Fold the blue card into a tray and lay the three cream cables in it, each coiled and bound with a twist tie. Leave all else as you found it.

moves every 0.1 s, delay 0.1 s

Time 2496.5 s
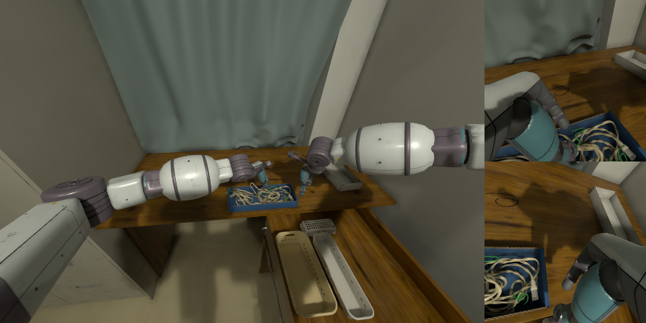C535 R571636386487597478548526584013t521534653i523581655m508554593e639530299 L529636395550587500501500400011t522465653i523420654m509446593e396582320 E500536

hold
hold
R512496500500500505500 L504498496501500499500t500498500i500502500
R525493501499500510500 L509495492502500498500t500495499i500504499m500500499
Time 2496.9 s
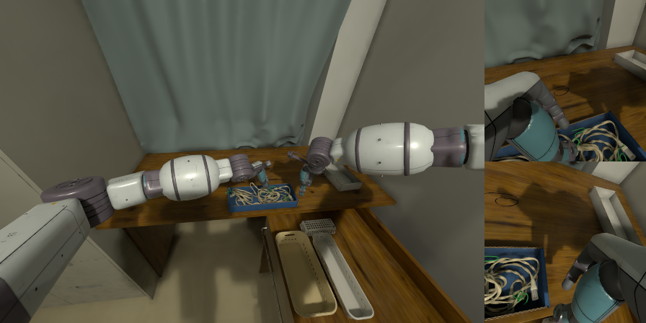C535 R571636386487597478548526584013t521534653i523581655m508554593e639531299 L528636395550587501501500400011t522465653i523420654m509446593e396582320 E500536

R534492501499500512500 L513493489503500498500t500499500i500500501m499500500
R534493501499500512500 L514493489503500498500t500498500i500501500
R532493501499500513500 L512494489503500498500t501490498i502509498m500500498
R530493502499500513500e518506475 L510494490503500498500t500499500i500503499m500500501
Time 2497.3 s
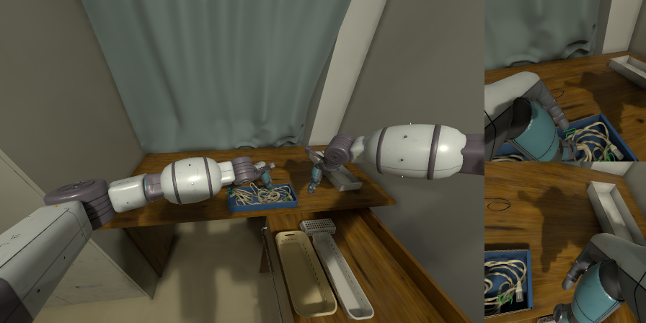C535 R581633386473593476543534584013t521534653i523581655m508554593e648534288 L533633391552585504501503400008t522462653i523421655m508446592e397585320 E500536

R530493502499500512500 L510494490503500497500t499502501i499498501
R530492502499500512500 L511494490503499497500e504504500
R531493501499500512500 L512494490503499498500e505503501
R530494501500500511500 L512493490504502499500t500501500i500499500
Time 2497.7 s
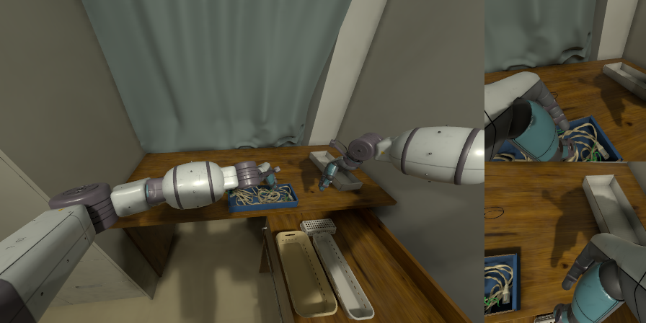C535 R594630386457587475536542583013t521534653i523581655m508554593e655536278 L538630387555583508502508400006t521461653i523423655m508446593e399587319 E500536

R519497501500501507500 L508497494509512500500
L503498499516522502500
L499499501519528503500e481483498
R498500500 L498498501520529503500
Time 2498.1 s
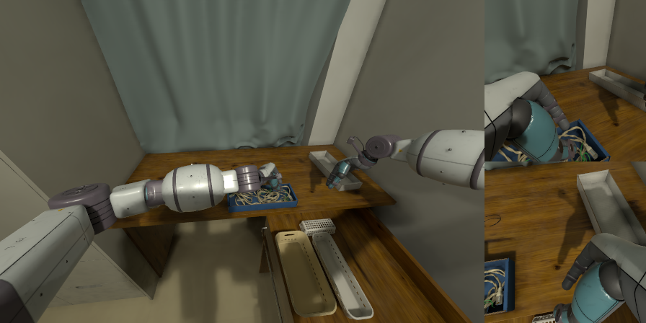C535 R601628387448582475532546583013t521534653i523581655m508554593e657539274 L541628384556582510492517402008t521462653i523422655m508446593e396587319 E500536

L499498501520530503500e487469504
L502499501520530503500
L502498502520530504500
L501500501519530504500
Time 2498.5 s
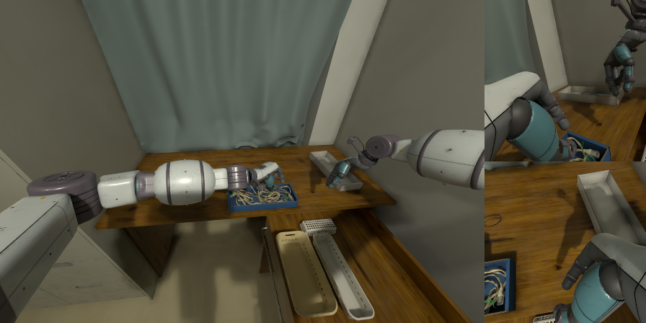C535 R601628387448582475532546583013t521534653i523581655m508554593e658539273 L542628384556582510448544427008t521462653i523422655m508446593e392575321 E500536

L500498502519530504500
L500498501518530505500
L499499501518530506500e528454516
L500499501518530506500
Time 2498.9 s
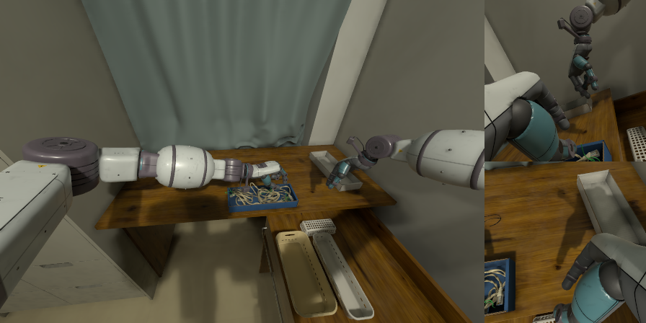C535 R601628387448582475532546583013t521534653i523581655m508554593e658539273 L542628384555583510423555469008t521462653i523422655m508446593e398554327 E500536

L500500500518531507500
L501498500518531507500
L501498501517531507500
L501500500516531507500
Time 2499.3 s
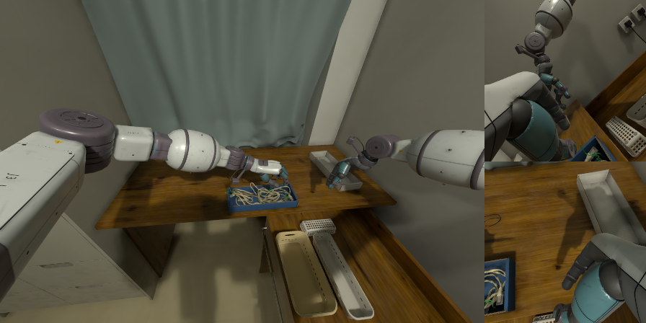C535 R601628387448582475532546583013t521534653i523581655m508554593e658539273 L542627384553584509415551514008t521462653i523422655m508446593e410543332 E500536

L501499501517531507500
L502499500517531507500
L502499500516531507500e538496507
L501499500516531507500e534502506
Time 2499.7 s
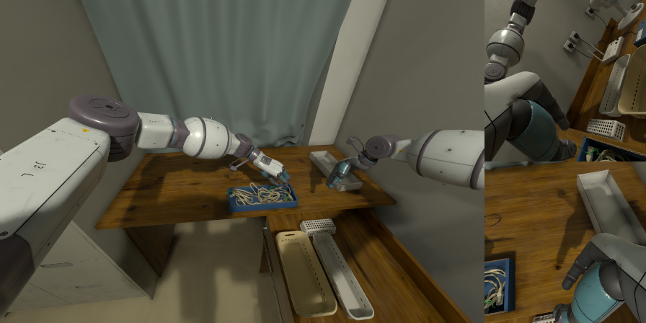C535 R601628387448582475532546583013t521534653i523581655m508554593e658539273 L542627384549587508431533565008t521462653i523422655m508446593e425538336 E500536

L501500500515532507500e534504504
L501500500515532508500
R500499500 L502499500515532507500
L502499500515532507500
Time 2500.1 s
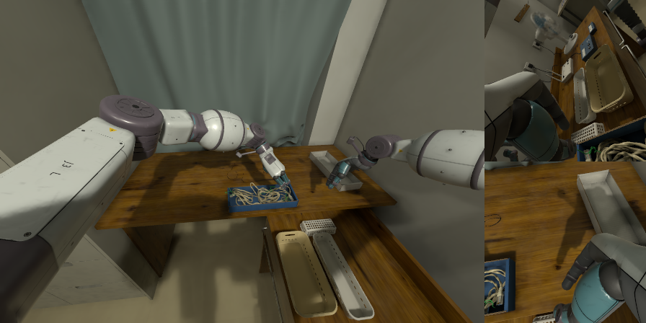C535 R601628387448582475532546583013t521534653i523581655m508554593e658539273 L543627384545589507461513591008t521462653i523422655m508446593e438538337 E500536

L501500499514532507500
L501499499514532507500e531495499
L500499500513533507500
L500500500513533507500e523496498
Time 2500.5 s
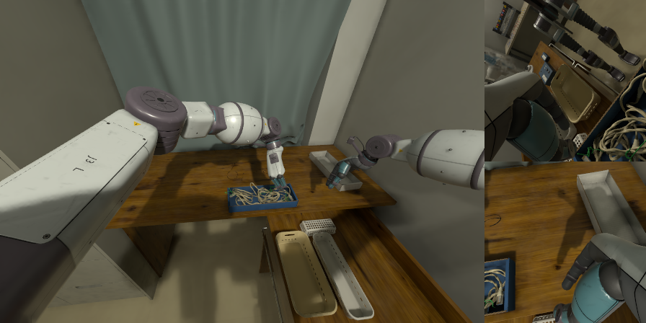C535 R601628387448582475532546583013t521534653i523581655m508554593e658539274 L542627384540592506512489599008t521462653i523422655m508446593e452535337 E500536

L501501499513533506500e516502500
L501501499513533506500e508510501
L500499500513533506500e503513501
L500499500512533505500e502507500
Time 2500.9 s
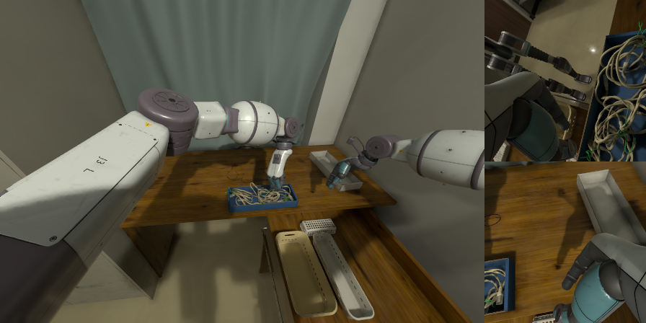C535 R601628386448582475532546583013t521534653i523581655m508554593e658539273 L542627383535594505556475579008t521462653i523422655m508446593e458536337 E500536

L500500500512533504500
L501499500512534504500
L500500499512534504500
L500500499512533503500
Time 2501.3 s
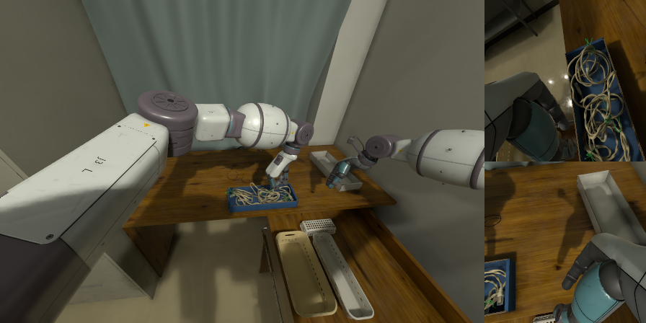C535 R601628387448582475532546583013t521534653i523581655m508554593e658539274 L542628384532595505587469538008t521462653i523422655m508446593e458535337 E500536

L499500500512533503500
L499500501511533502500
L499501501510533501500
L500502502509532500500
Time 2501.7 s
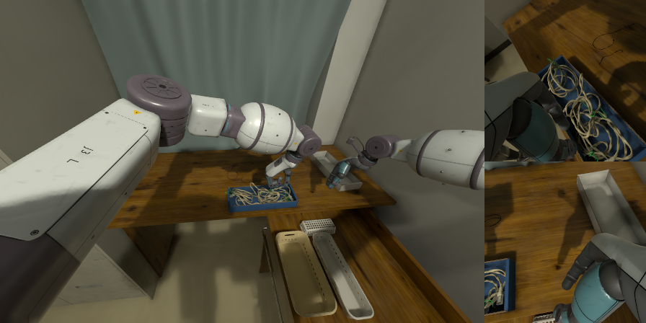C535 R601628387448582475532546583013t521534653i523581655m508554593e658539274 L542628384530595505595470494008t521462653i523422655m508446593e455528336 E500536

L501503503508532500500e483489499
L502504505506531499500
L504505506504531498500
L503507507502530497500
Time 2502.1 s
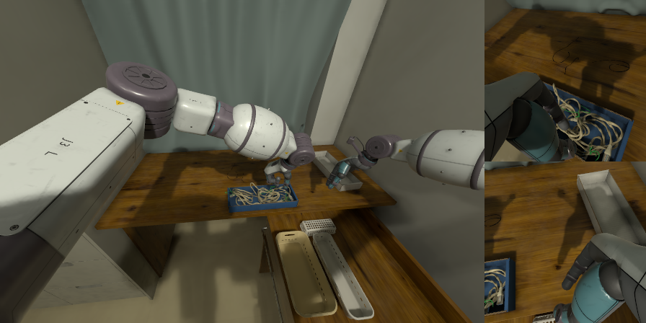C535 R601628387448582475532546583013t521534653i523581655m508554593e658539274 L543629385532595501578474443008t521462653i523422655m508446593e448523336 E500536

L504509507501528497500e481505500
L504510507501524497500
L506510505501520497500
L505512504500516498500
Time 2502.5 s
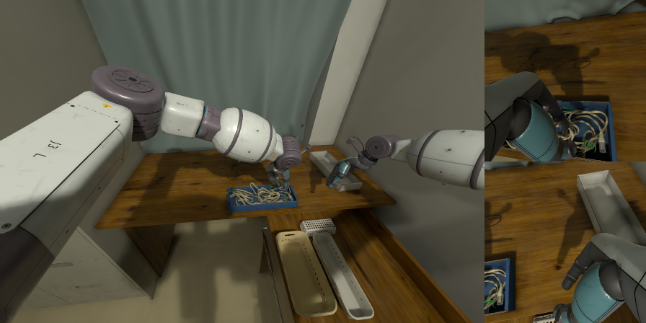C535 R601628387448582475532546583013t521534653i523581655m508554593e658539274 L544632387532594491551474418008t521462653i523422655m508446593e441526336 E500536

L505513503500512498500
L505513501500507498500
L503508500500503499500
hold
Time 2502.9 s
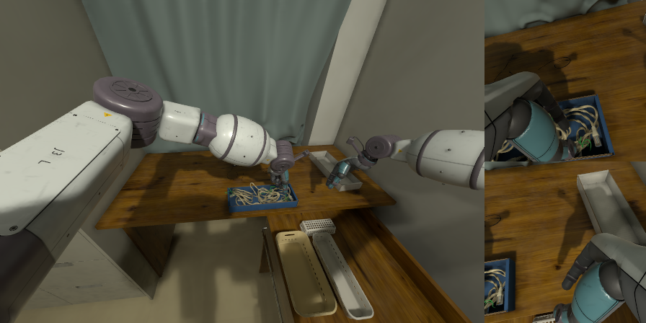C535 R601628387448582475532546583013t521534653i523581655m508554593e658539274 L547637388532593483531473409008t521462653i523422655m508446593e439530337 E500536

L500500500
L500501499500500500500
hold
hold
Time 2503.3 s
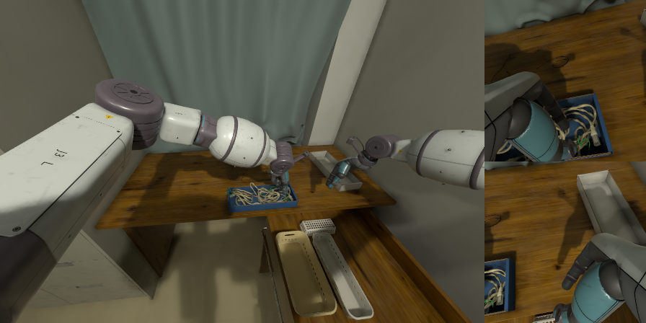C535 R601628387448582475532546583013t521534653i523581655m508554593e658539274 L547638388532593483530473409008t521462653i523422655m508446593e439531337 E500536

L501499500
R501500500
hold
hold
hold
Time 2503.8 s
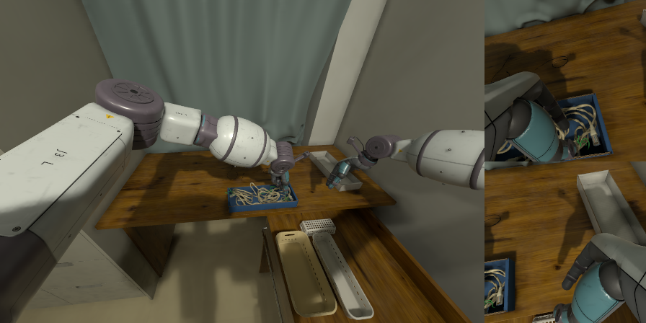C535 R601628387448582475532546583013t521534653i523581655m508554593e658539274 L547638388532593483530473408008t521462653i523422655m508446593e439531337 E500536

L502506499
L504512498e501514502
L505514497e499520502
L504512499e499520502
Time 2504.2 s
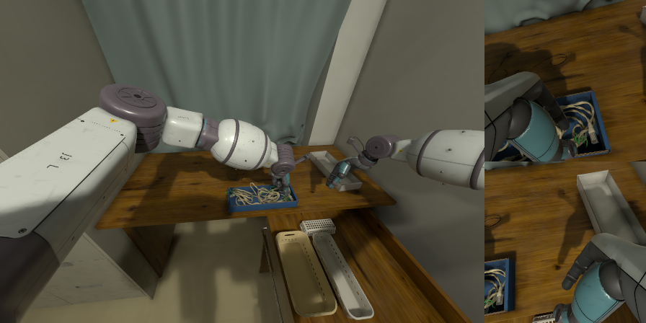C535 R601628387448582475532546583013t521534653i523581655m508554593e658539274 L548641387532593483530473409008t521462653i523422655m508446593e440533337 E500536

L504509499
L503511498
L503508498
L502507499
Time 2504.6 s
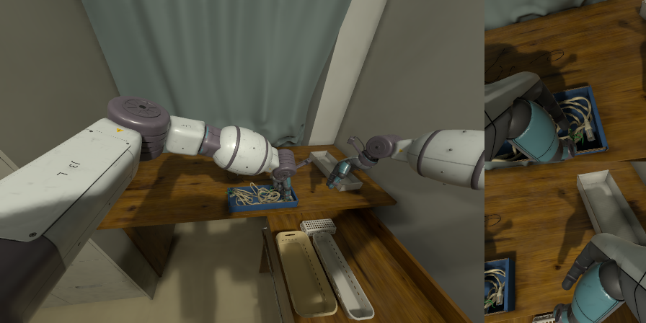C535 R601628387448582475532546583013t521534653i523581655m508554593e658539273 L550645386532593483530473408008t521462653i523422655m508446593e440539338 E500536

L502507499
L502507499
L502506499
L502506499
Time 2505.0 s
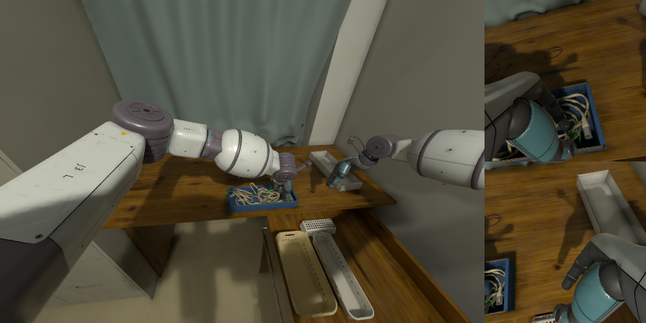C535 R601628387448582475532546583013t521534653i523581655m508554593e658539273 L551648385532593483530473409008t521462653i523422655m508446593e442541338 E500536

L501504499
hold
hold
Lt500498500i500502500
Lt500495500i500505500
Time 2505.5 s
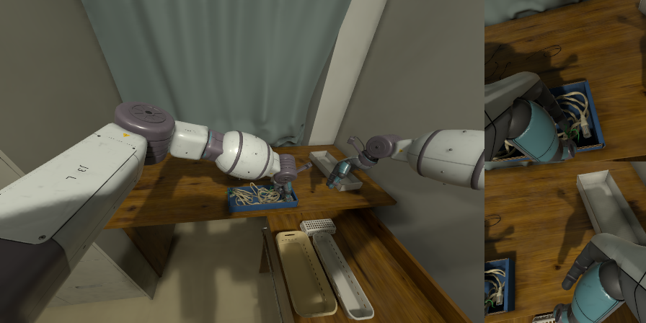C535 R601628387448582475532546583013t521534653i523581655m508554593e658539273 L551649385532593483530473408008t521462653i523422655m508446593e442542338 E500536

Lt500495500
Lt500495500i501506500
Lt500500499i501506500
Li501506500
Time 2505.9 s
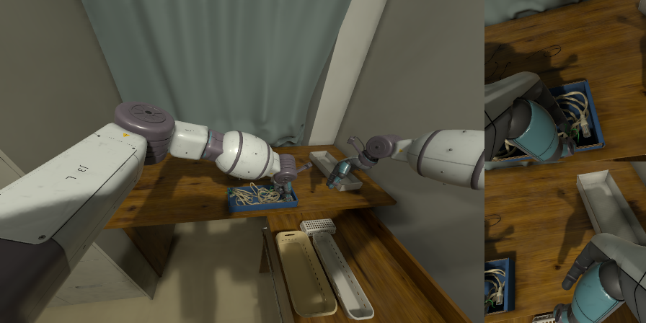C535 R601628387448582475532546583013t521534653i523581655m508554593e658539273 L551649385532593483530473408002t521459654i524428655m508446593e442542338 E500536

Li501506500
Li501506499
Li501506499
Li500502499
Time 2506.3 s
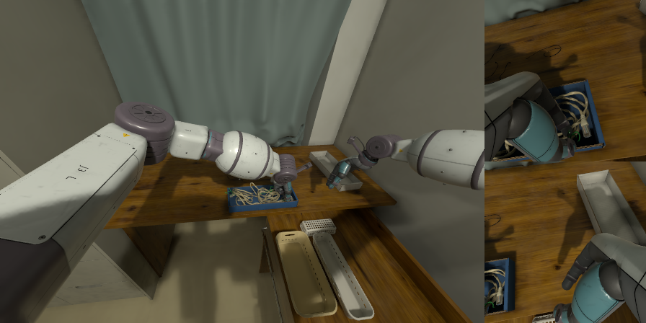C535 R601628387448582475532546583013t521534653i523581655m508554593e658539273 L551649385532593483530473409000t521460653i525434655m508446593e442542338 E500536

Lt501493499i501506498m500500498
Lt502482495i503517493m500501496
Lt503471490i505524488
Lt503470489i504523488m501500496
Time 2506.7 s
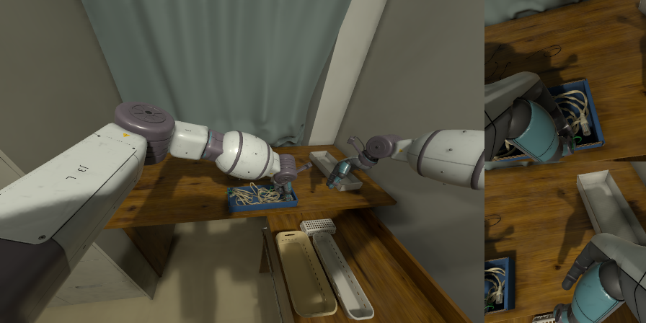C535 R601628387448582475532546583013t521534653i523581655m508554593e658539273 L551649385532593483530473408000t522458653i527444652m508446591e442542338 E500536

Lm501500496
Lm500500496
Lt504471489m500500496
Li504524487m500500496
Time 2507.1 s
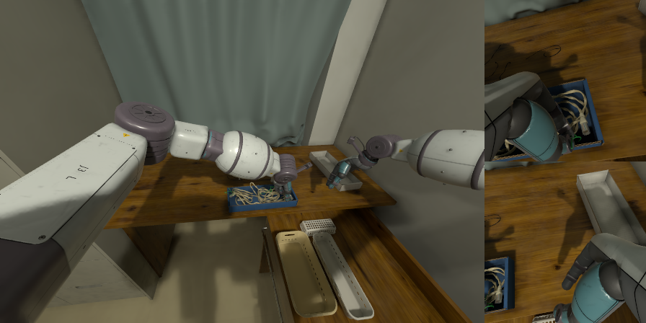C535 R601628387448582475532546583013t521534653i523581655m508554593e658539273 L551649385532593483530473409000t520456653i527443653m509446586e442542338 E500536

Lm500500496
Li505525487m500500496
Lm500499497
Lm500499498
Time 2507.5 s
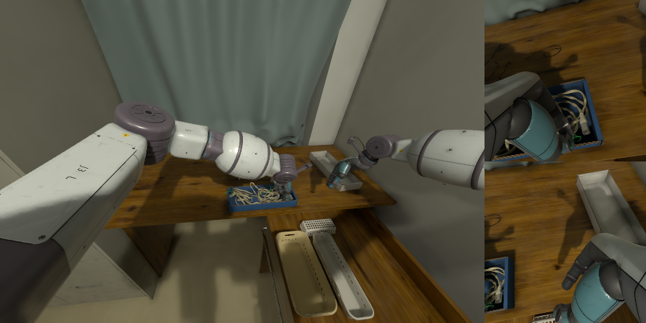C535 R601628387448582475532546583013t521534653i523581655m508554593e658539273 L551649385532593483530473409000t520455653i527442653m509446581e442542338 E500536

Lt505471489m500498498
L500501500
hold
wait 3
L500499499503496501500
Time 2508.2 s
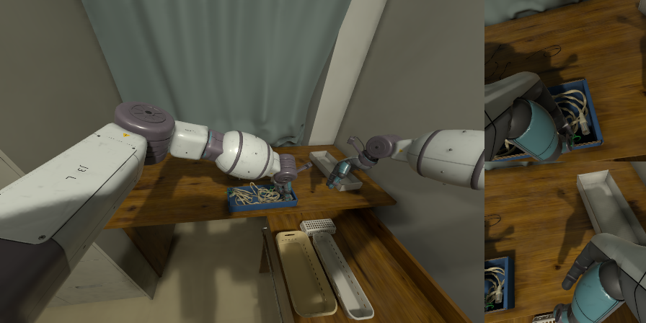C535 R601628387448582475532546583013t521534653i523581655m508554593e658539273 L551649385532593483530473409000t520455653i526442653m509444578e442542338 E500536

L500496498507491501500
L501495496509489501500
L501494496509488502500t505474490i505523488
L501494496508488502500t505471489i505525487
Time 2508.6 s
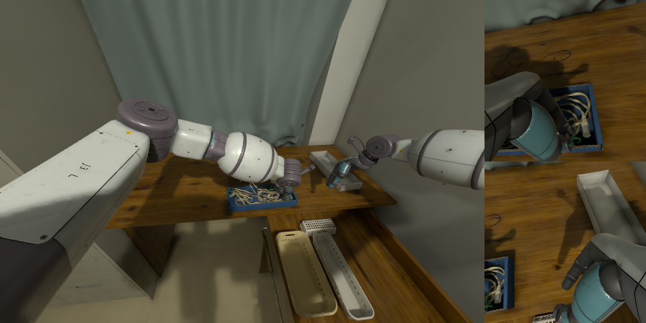C535 R601628387448582475532546583013t521534653i523581655m508554593e658539273 L551648385532595496541482411000t519454653i526442653m509444578e444540338 E500536

L501494497507489502500
L501497498505494501500
hold
hold
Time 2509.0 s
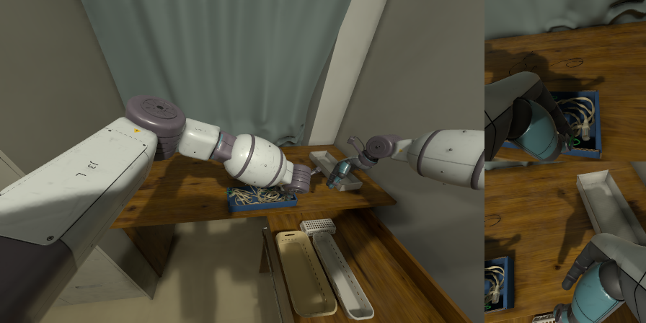C535 R601628387448582475532546583013t521534653i523581655m508554593e658539273 L551646384530595508552490415000t519454653i526441653m509444578e449539338 E500536

hold
L500500499496487499500
L501500499492474498500
L502500498489469498500
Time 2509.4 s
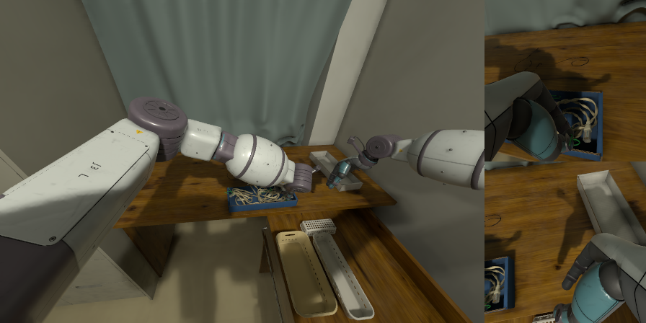C535 R602628387448582475532546583013t521534653i523581655m508554593e658539273 L551646384531595508562487423000t519454653i526441653m509444578e450540338 E500536

L501500499489469498500
L501500499490469498500e516523498
L501499499490468498500e513533498
L500500499490468498500e510543496
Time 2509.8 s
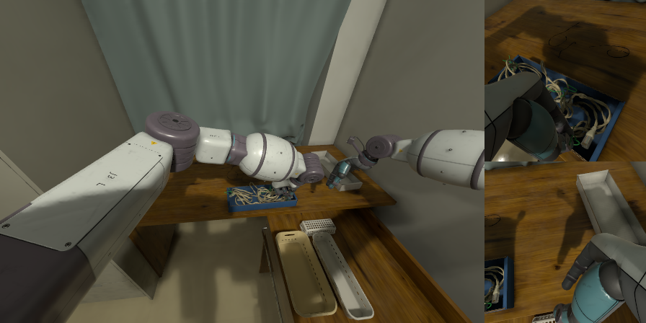C535 R601628387448582475532546583013t521534653i523581655m508554593e658539273 L552646384530595508588475460000t519453653i526441653m509444578e457547337 E500536

L500501499490469498500e509549494
L501500500490469497500
L501501500490469497500
L501499500490469498500
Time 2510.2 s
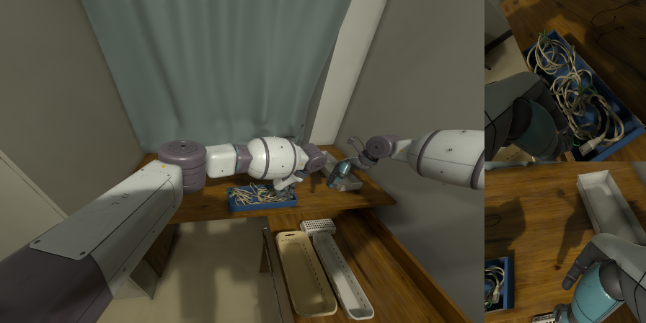C535 R602628387448582475532546583013t521534653i523581655m508554593e658539273 L552646383530595508595470501000t519453653i526441653m509444578e461564335 E500536

L501500499490469498500e515508496
L501500500490469497500
L501499501490469497500
L500500500490469497500
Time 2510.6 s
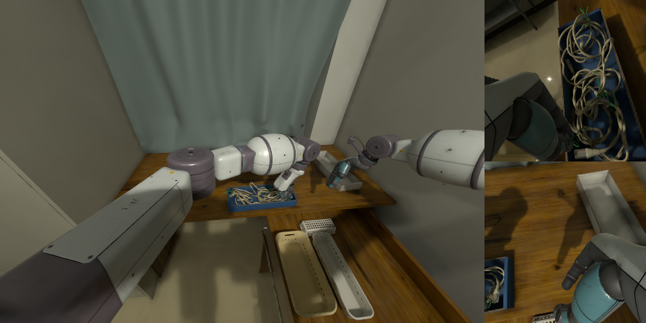C535 R601628387448582475532546583013t521534653i523581655m508554593e658539273 L552645384530595508580470552000t519453653i526441653m509444578e467568334 E500536

L500500500490469497500e503502500
L500499501490469497500
L500499501490470497500
L500500500490470497500e491505501
